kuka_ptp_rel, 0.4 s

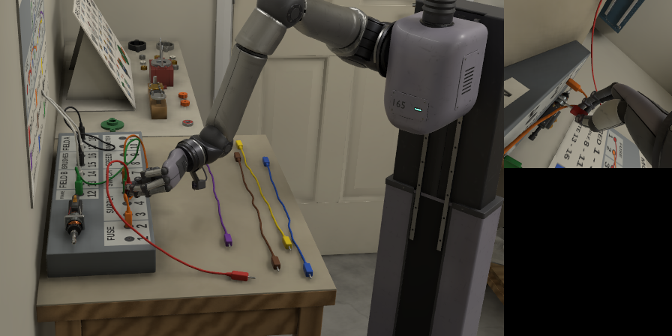R joints 120 5 -13 103 -10 65 -68, 623 -291 989, 74 -64 -23, 66 75 5, 8, tips 12 28 105, 20 48 106, 6 49 105, -8 36 47. Torso joints 818. Base. Camera 1588 753 1700, -71 -56 -42, -64 77 5

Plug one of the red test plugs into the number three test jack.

PTP_REL {A1 -0.02, A2 0.03, A3 0.44, A4 0.90, A5 0.39, A6 1.60, A7 0.00}
GRIP(0.0)
SET_thumb({thumb_x 0.9, thumb_y 0.5, thumb_z 0.4})
